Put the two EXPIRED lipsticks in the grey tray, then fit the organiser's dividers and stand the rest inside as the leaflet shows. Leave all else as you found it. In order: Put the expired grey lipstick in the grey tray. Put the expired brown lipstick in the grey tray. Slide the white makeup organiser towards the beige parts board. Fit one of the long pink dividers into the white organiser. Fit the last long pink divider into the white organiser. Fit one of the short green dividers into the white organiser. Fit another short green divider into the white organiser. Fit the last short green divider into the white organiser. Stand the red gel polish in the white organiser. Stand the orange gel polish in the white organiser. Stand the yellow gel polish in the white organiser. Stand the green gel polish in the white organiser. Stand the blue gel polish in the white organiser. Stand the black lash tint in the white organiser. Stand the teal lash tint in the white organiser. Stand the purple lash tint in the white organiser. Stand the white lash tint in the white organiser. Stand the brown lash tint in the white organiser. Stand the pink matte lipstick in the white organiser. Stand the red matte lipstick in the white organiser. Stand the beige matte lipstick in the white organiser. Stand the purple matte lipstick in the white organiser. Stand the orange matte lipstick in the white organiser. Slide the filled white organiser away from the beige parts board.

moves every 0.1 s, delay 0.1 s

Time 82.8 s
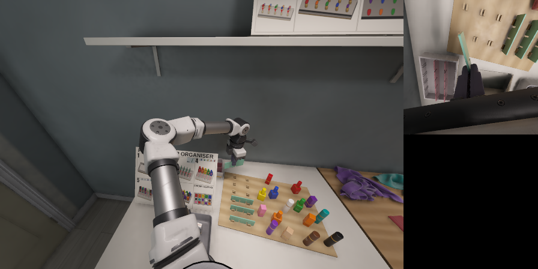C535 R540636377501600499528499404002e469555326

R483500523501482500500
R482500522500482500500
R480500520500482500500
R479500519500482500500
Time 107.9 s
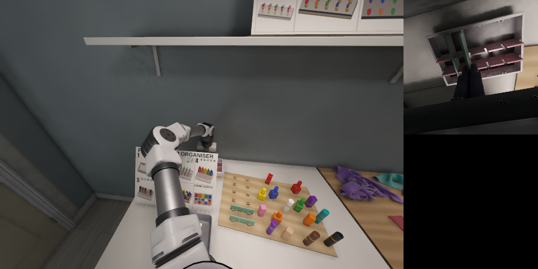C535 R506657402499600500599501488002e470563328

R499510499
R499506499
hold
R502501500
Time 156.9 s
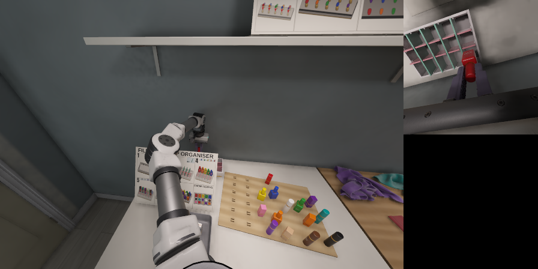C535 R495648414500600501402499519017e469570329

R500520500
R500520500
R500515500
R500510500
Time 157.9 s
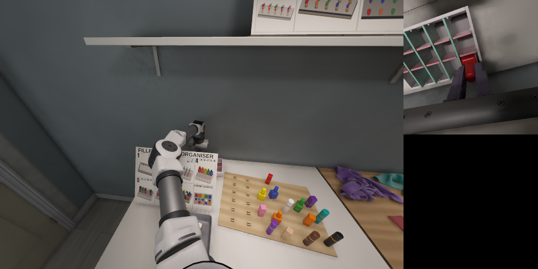C535 R495659414500600501402499519017e470576330

hold
hold
hold
hold
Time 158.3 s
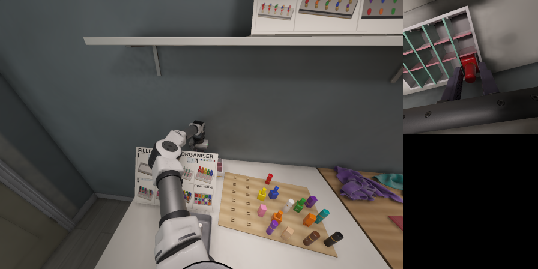C535 R495659414500600501402499519030e470576330

R500498500
R500492500
R501485500
R504476499e500482498
R509471497500498500500
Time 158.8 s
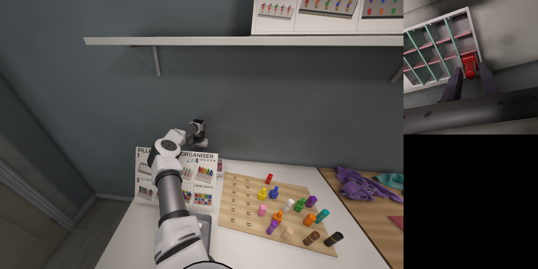C535 R495656414500600501402500519030e470575330

R522469493500493500500
R537472488500488500500
R547481486500486500500
R552492484499485500500
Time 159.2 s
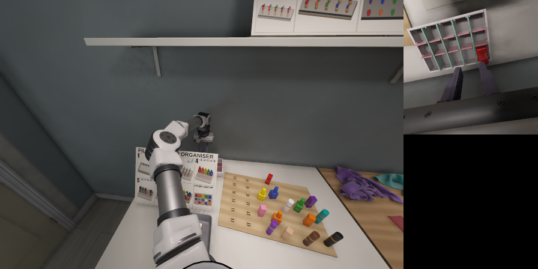C535 R504644411499600501400499509030e471565329

R552498481499485500500
R550500477500485500500
R546500471500485499500e512484499
R542500465500486499500
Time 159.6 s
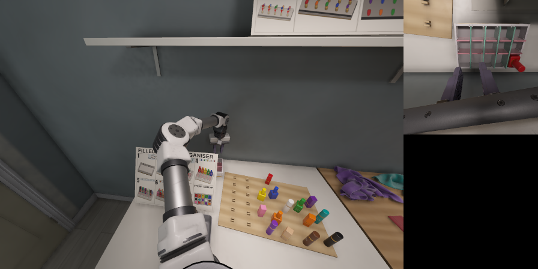C535 R526642403499600501401499486030e478560330

R537500460500486500500e503487497
R533500456499485500500e498492497
R531500455499485499500e496496498
R531500454500485499500e498498499
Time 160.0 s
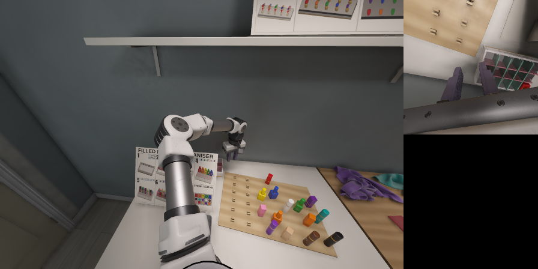C535 R543642386499600501406499465030e480553329

R530501454500485500500e501500500
R530500454499485500500e504503502
R531500454499485500500e506507504
R531500454500485500500e510505504
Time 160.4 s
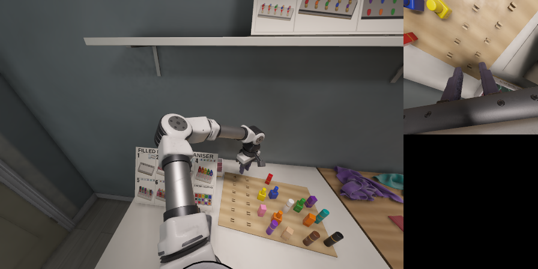C535 R557642366499600501416500445030e480553329

R531500454500485500500e515499503
R531500454499485499500
R531501454499485499500e522501504
R530502454500485500500e523509506
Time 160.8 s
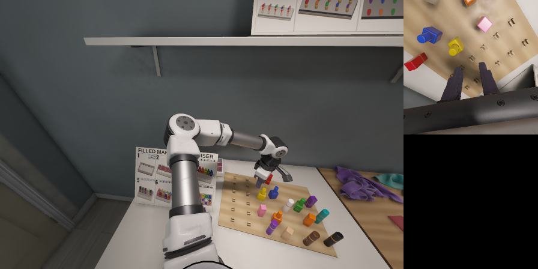C535 R570642346499600501431500428030e487553330

R530504456500485500500
R528507459500486500500
R520510470499490500500
R512512481499493499500
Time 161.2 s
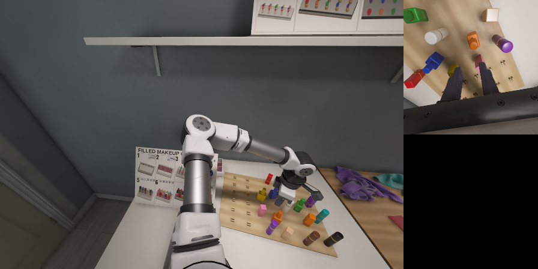C535 R583643326499600501448500414030e499555332

R505510492
R501505498500499500500
hold
R500501501
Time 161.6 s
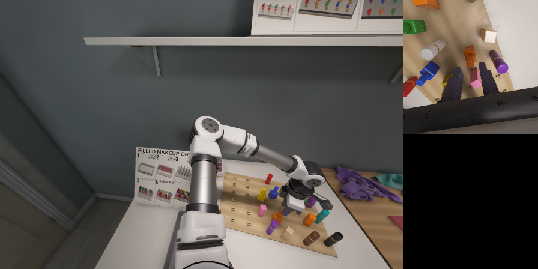C535 R586647321499600500454500411030e503557333

hold
R500500500
R500501500
R500507500
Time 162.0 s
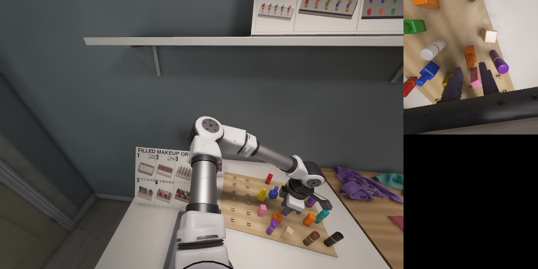C535 R586647321499600500454500411030e503557333

R499514501
R499520501
R499522501
R500519500
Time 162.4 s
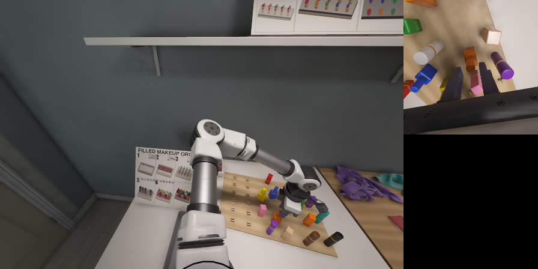C535 R586654322499600500454500411030e504560333

R500515500
R500510500
R500506500
hold
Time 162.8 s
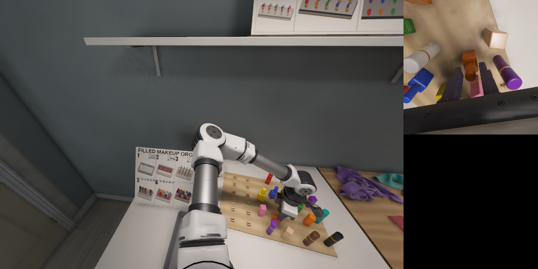C535 R586660322499600500454500411030e505564334

hold
hold
R500500500500500500470
hold
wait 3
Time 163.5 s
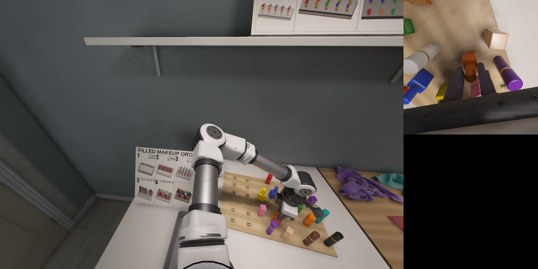C535 R586660322499600500454500411018e505564334

hold
R500494500
R500485500
R500472500
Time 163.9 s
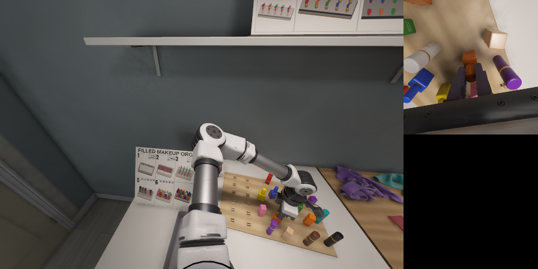C535 R586658322499600500454500411017e505564334

R499458499
R498449502500501500500
R495448509499502500500e481484495
R488455520499506500500e475498498
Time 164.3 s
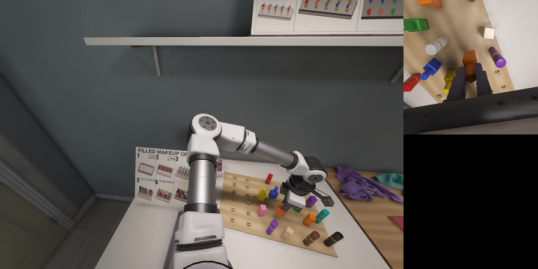C535 R585640323500600500453500412017e501554332

R479468533500513500500e471503499
R473482542500517500500
R471492547500518500500
R471498548500518501500
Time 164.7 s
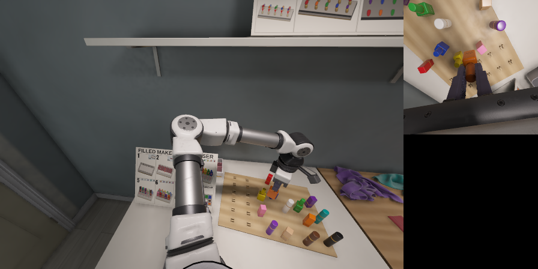C535 R576628338500600500437500423017e489555331

R471501548500518501500
R471502548500519500500
R470502548501519500500
R471502548501518500500
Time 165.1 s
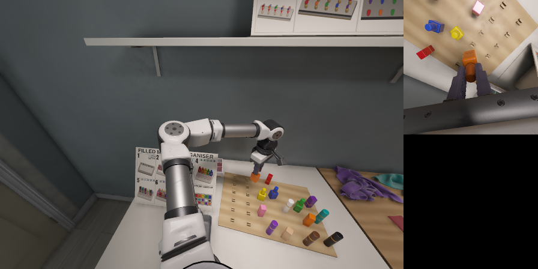C535 R563628359500600499418499443017e480559331

R471503548501518500500
R471503548501519501500
R471503548500519501500
R471502548500518500500
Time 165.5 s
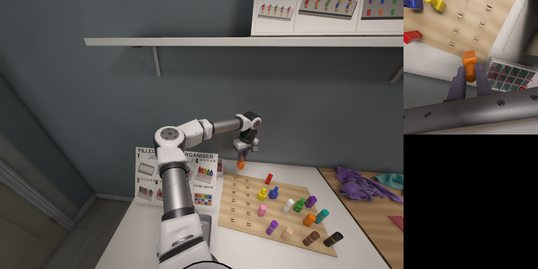C535 R551629380499600500405499468017e476564331

R471502547501518500500
R469502546501519500500
R466502543501519500500
R461503537501516500500
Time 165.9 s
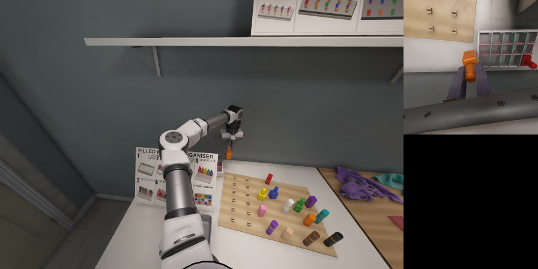C535 R537630400500600499400499495017e478568332

R455502529501511500500
R450501521501506500500
R448501513
R455501507
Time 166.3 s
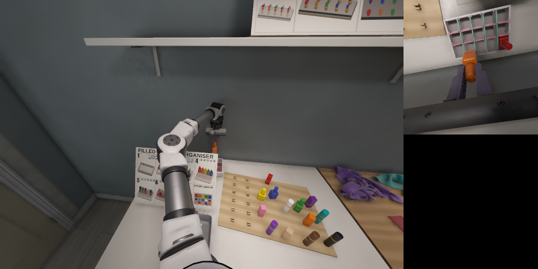C535 R517631411500600500400500510017e476571332

R466501504
R479501503
R490500502
R496500500
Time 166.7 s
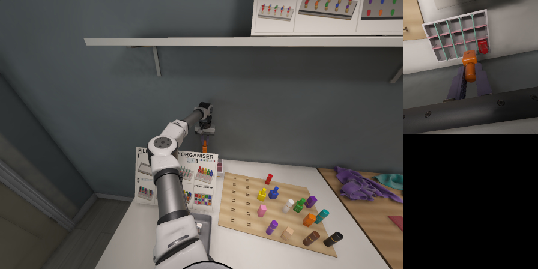C535 R504632413500600500400500510017e470572330

hold
hold
hold
hold
R501509500
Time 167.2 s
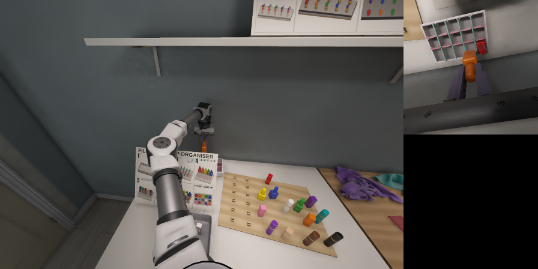C535 R503632413500600500400500510017e469572329

R502521501
R501531501
R500533500500499501500
R500528500
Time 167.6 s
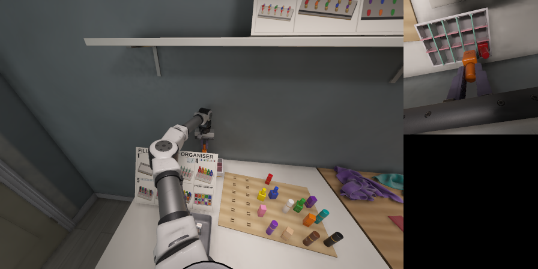C535 R504642413499600500400499510017e470576330

R501521499
R500518500
R499519500
R500520500
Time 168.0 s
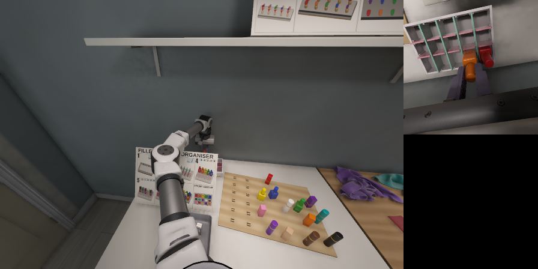C535 R504652413499600500400499509017e470581330

R500520500
R500516500
R500510500
hold
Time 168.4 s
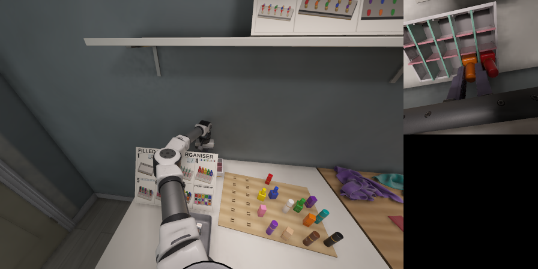C535 R504659413499600500400499509017e471585330

hold
R500502500499500500515
R500502500499500500513
hold
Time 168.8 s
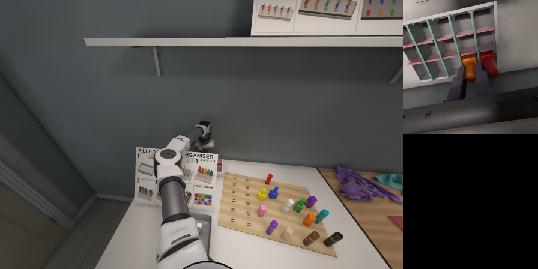C535 R504659413499600500400499509017e471586331

hold
hold
hold
R501496499
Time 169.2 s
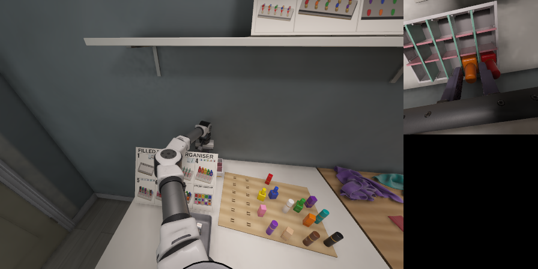C535 R504660413499600500400499509030e471586331

R501488500
R502479500
R504472498500499500500
R514469494500495500500
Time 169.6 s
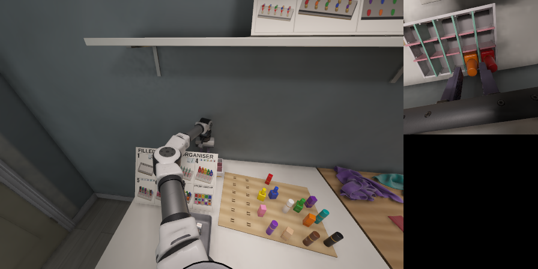C535 R504653413499600500400499509030e471583331

R530470489500489500500
R543477485500484500500
R549488481500483500500
R550497476500483499500
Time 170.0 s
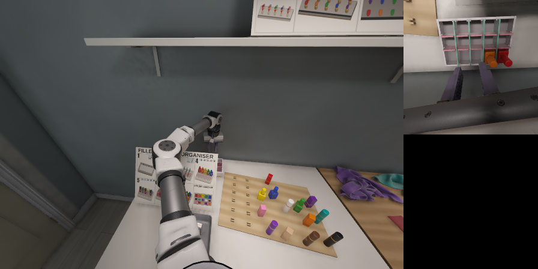C535 R518642408499600500400499490030e472576331

R547500472500483499500
R544500467499483500500
R542500463499483500500
R539501460500483500500
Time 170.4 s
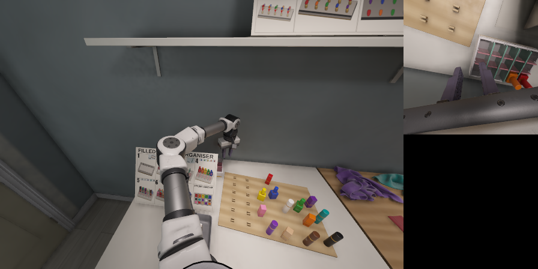C535 R539642394499600500406499466030e475574332

R537501459500483500500
R537500459499482499500
R538500458499482499500
R538500458500483500500
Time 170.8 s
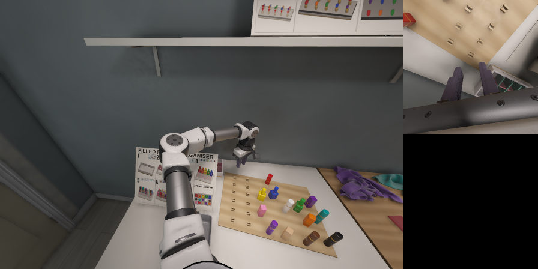C535 R555642377500600500418499442030e478571332

R537501458500483500500
R537503459499483500500
R536505460499484499500
R530508467500486499500
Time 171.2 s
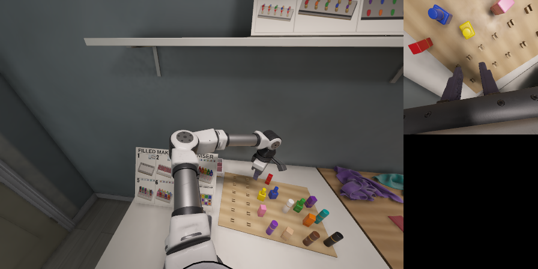C535 R572643358499600499436499424030e486570334

R519511478500489500500
R510511489500493500500
R504508496
R501504499
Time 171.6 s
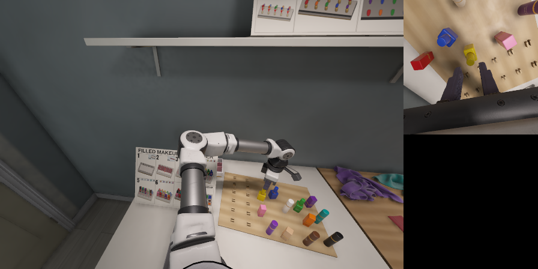C535 R579647350500600500447500415030e492571335

hold
hold
R499507501
R499515501
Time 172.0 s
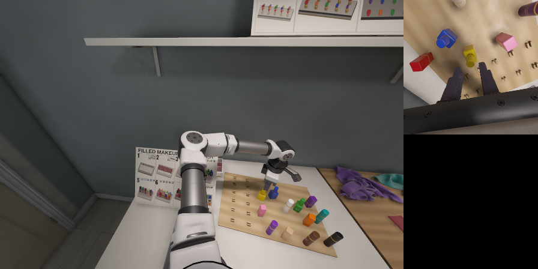C535 R579648350500600500447500415030e493571335

R499520501
R500522501
R500520500
R500516500
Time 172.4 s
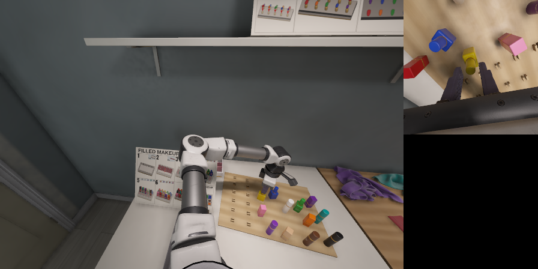C535 R579657350500600500447500415030e493575335

R500509500
R500505500
hold
hold
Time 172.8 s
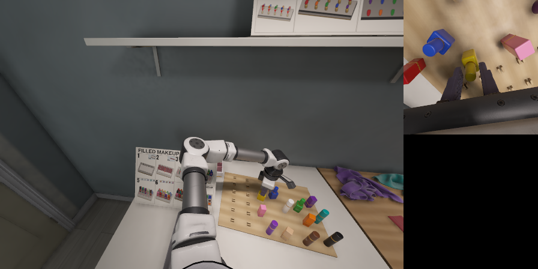C535 R579661350500600500447500415030e494578336

hold
R500500500500500500470
hold
hold
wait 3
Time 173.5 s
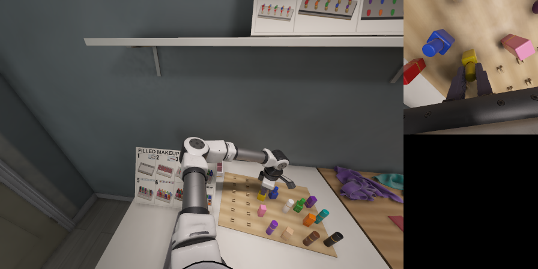C535 R579661350500600500447500415018e494578336

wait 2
R500495500
R500487500
R500474500
R500461499
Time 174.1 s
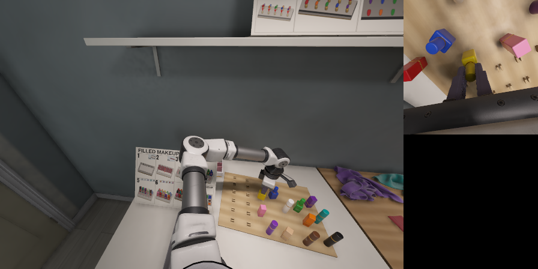C535 R579657350500600500447500415017e493576335

R500453499
R500450500
R495453505499504500500
R486461513499511500500
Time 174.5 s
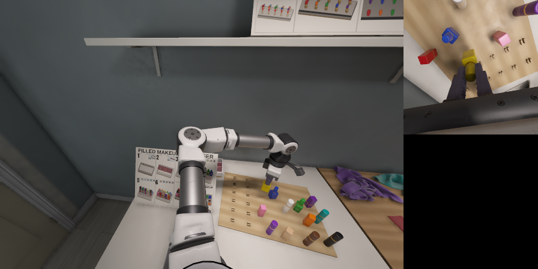C535 R579637350500600500446500416017e492567334

R476474521500516500500
R470488528500517500500
R467498531500517501500
R466502532500517501500
